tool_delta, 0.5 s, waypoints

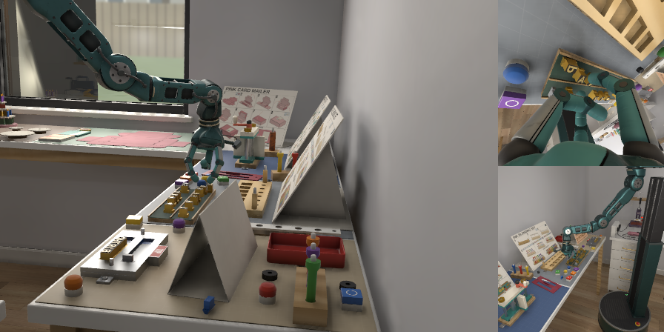R -116 317 1356, -5 91 -42, -11 -42 -90, 33, tips 0 30 107, 19 11 153, -19 11 152. Base. Camera 372, 1 20 98, 100 -4 0

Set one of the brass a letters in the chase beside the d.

R501499501501500500499t500500499i500500500m500500501
